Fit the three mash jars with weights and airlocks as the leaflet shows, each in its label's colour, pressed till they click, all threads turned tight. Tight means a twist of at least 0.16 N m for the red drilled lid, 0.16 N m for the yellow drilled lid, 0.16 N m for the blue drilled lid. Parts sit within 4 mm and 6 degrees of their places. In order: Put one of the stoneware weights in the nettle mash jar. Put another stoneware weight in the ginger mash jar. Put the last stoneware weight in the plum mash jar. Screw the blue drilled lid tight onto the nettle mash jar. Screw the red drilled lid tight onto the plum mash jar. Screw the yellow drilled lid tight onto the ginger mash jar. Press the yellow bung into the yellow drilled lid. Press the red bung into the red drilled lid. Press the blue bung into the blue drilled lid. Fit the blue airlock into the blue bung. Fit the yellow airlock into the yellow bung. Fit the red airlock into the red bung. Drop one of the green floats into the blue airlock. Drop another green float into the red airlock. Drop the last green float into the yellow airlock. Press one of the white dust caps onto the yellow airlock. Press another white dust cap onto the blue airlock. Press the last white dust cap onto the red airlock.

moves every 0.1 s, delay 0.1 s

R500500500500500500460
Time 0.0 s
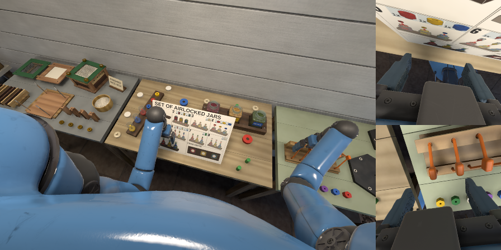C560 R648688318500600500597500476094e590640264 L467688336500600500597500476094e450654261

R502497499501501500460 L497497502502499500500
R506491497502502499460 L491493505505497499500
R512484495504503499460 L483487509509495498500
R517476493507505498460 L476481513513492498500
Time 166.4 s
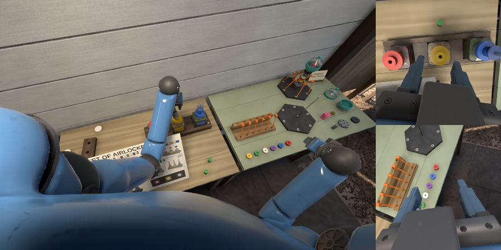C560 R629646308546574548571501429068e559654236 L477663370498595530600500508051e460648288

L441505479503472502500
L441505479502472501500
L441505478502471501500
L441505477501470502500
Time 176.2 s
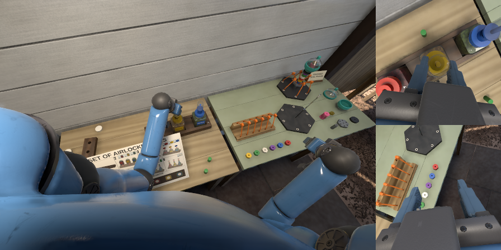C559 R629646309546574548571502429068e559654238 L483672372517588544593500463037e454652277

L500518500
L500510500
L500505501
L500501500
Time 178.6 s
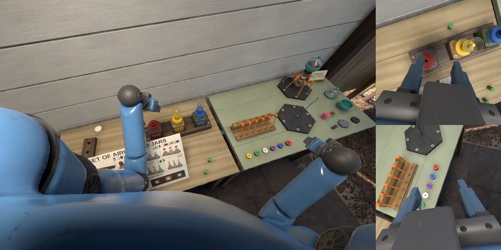C560 R629646308547574548571501429068e559654236 L454652359510589544598498481051e450652275

L447502478500488501500
L447506477499488501500
L447510476498488501500
L447513476499487500500
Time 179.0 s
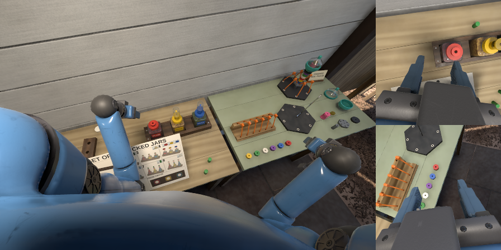C560 R629646308546574548571501429068e559654236 L430653350501589545600499499051e447653267

L448515476499487500500
L449517475498487501500
L450518474498487501500
L451520473498487500500
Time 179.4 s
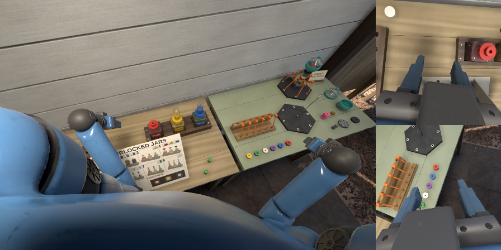C560 R629646308546574548571501429068e559654236 L408660339493590543598499518051e447654260

L453522472498487500500
L454523472499488501500
L454524471499488501500
L456526469499488501500
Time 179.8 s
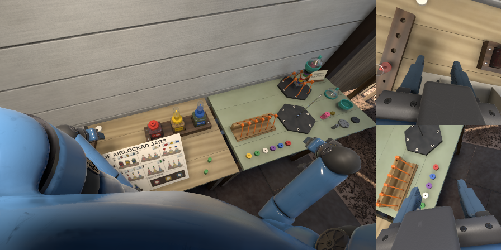C560 R629646308546574548571501429068e559654236 L387669327486591539593499536051e448654258

L458527468500489501500
L460528467500489500500
L462529466500489500500
L465529467500490501500
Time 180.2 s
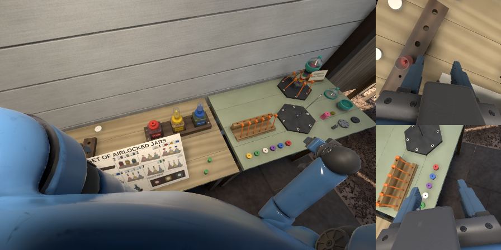C560 R629646308546574548571501429068e559654236 L369681312480591537586498551051e448654257

L470527469500491502500
L476522474500493501500
L483517481500495501500
L490510488500496501500
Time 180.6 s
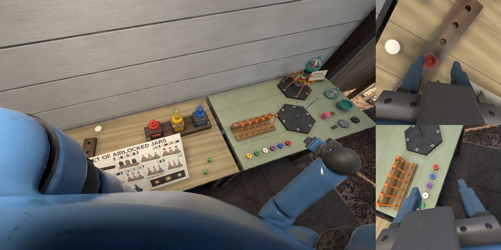C560 R629646308546574548571501429068e559654236 L357691300475590535580499561051e447654258

hold
L499501499
hold
L500500500
L500504500
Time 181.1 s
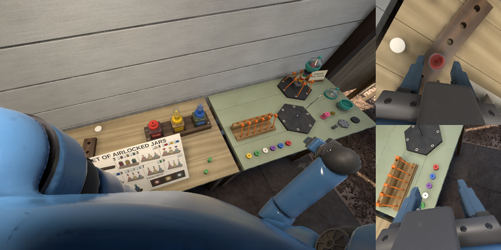C560 R629646308547574548571501429068e559654236 L355693298474590534578499563051e446654258

L500512501500500501500
L500518501
L500520500
L500518500
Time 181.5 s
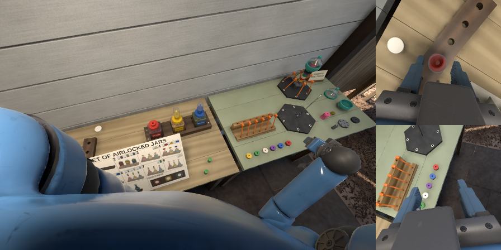C560 R629646308547574548571501429068e559654236 L355698298473590534578500563051e447654257

L500513500
L500507500
hold
hold
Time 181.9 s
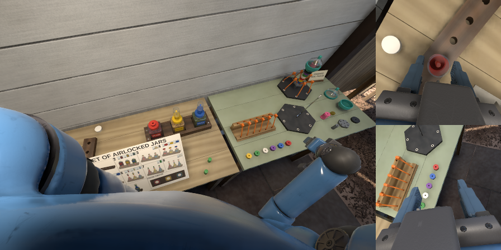C560 R629646308547574548571501429068e559654236 L355704298473590534578500563051e448654257

hold
L500500500500500500476
hold
hold
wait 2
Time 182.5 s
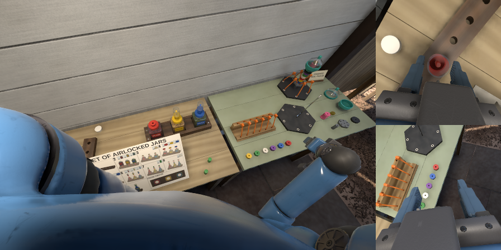C560 R629646308547574548571501429068e559654236 L355704298473590534578500563042e448654257

hold
L500496500
L500489500
L502479501500501500500
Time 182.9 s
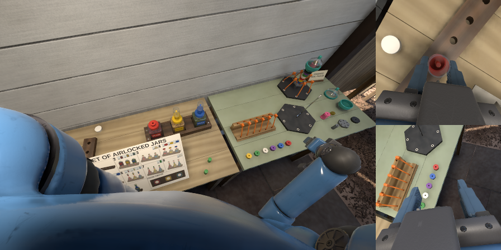C560 R629646308547574548571501429068e559654236 L355703298473590534578500563037e448654257

L504470505500502500500
L512466513499505500500
L523466524498509499500
L532470532499512498500
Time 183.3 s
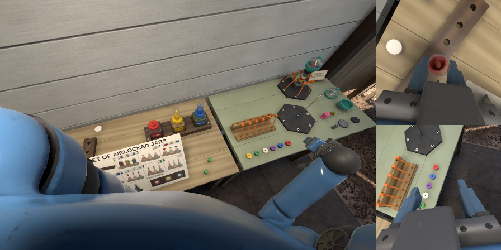C560 R629646308547574548571501429068e559654236 L358691301474590534580501560037e448654257

L537474535499514499500
L540477534499515499500
L543480532500515499500
L545482530500515499500
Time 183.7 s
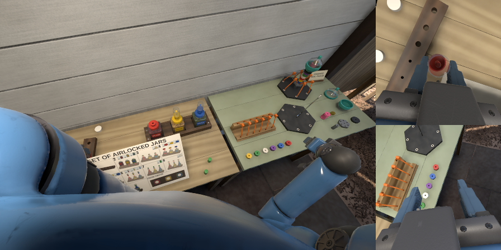C560 R629646308547574548571501429068e559654236 L376678317483592537592501540037e449654257

L547484529500515499500
L549486529501515499500
L549488528501515499500
L549490528501515500500
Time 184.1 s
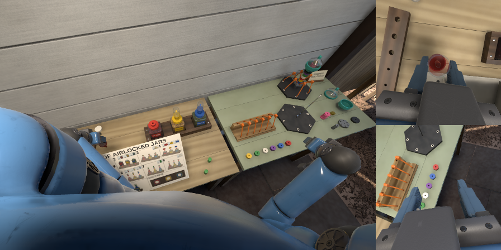C560 R629646308547574548571501429068e559654236 L394672329491592539598501521037e450654256

L550491528501516500500
L551492528501516499500
L550492529502515499500
L550492529502515499500
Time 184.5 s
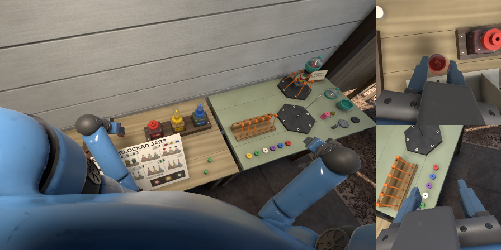C560 R629646308547574548571501429068e559654236 L416668341500591541600501498037e450654256

L550493528501515499500
L548493527501515499500
L543493524501514499500
L535495520501511499500
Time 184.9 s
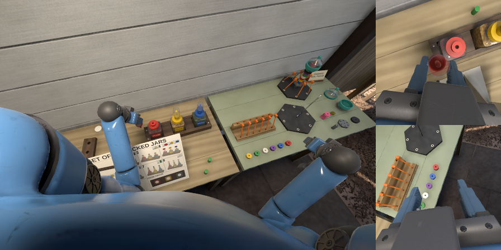C560 R629646308547574548571501429068e559654236 L438664353510590542597501476037e448654263

L526496515501508499500
L516498509501505499500
L506499503
hold
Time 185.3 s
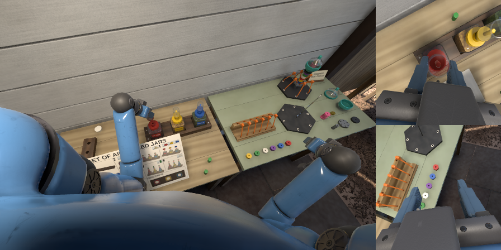C560 R629646308547574548571501429068e559654236 L450662360516590541593500464037e448653269

hold
hold
L499507501499500500500
L499514501
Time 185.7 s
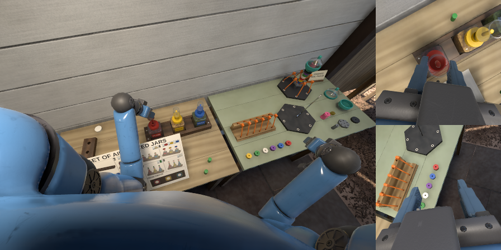C560 R629646308547574548571501429068e559654236 L450662360516590541593500463037e448653269

L499516500
L499514500
L500511499
L500510499
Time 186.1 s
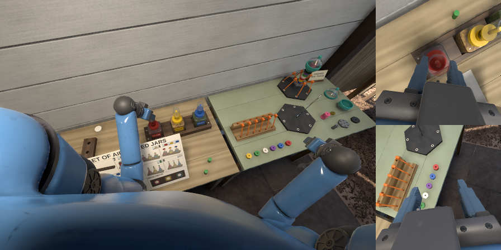C560 R629646308547574548571501429068e559654236 L449669360516590540593500463037e448653266

L500511500
L500512500
L500517500
L500521500
